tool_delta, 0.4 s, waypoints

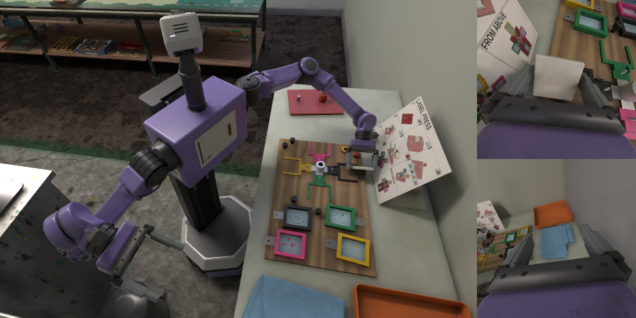R -176 554 171, 88 36 -31, -32 -3 -95, 94. L 477 943 700, -14 57 -81, -99 0 17, 94. Base. Camera 986, -4 77 63, 100 5 0

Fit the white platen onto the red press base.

R500499501 L500500500500500500473 B500500500
